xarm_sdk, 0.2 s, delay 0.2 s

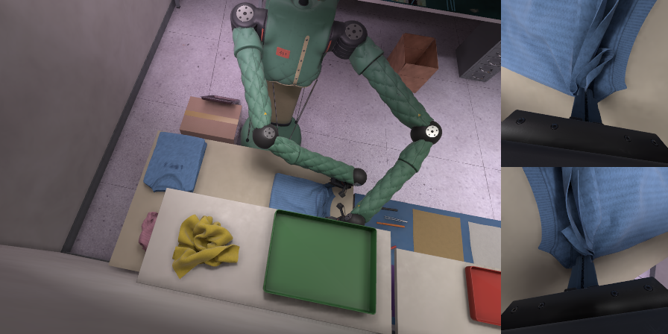R 619 340 39, 0 -42 -91, 0 -91 42, 2. L 843 333 40, 0 -42 -91, 0 91 -42, 2. Camera 1159 -47 1434, -38 -3 -93, -18 98 4
right.set_servo_cartesian([619.0, 340.1, 38.6, 155.1, 0.1, -0.2])
right.set_gripper_position(14)
left.set_servo_cartesian([842.6, 333.0, 39.6, -155.0, 0.2, 179.8])
left.set_gripper_position(17)

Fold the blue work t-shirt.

right.set_servo_cartesian([619.5, 339.5, 37.6, 155.0, 0.1, -0.2])
right.set_gripper_position(2)
left.set_servo_cartesian([842.8, 332.1, 38.5, -154.9, 0.1, 179.8])
left.set_gripper_position(0)
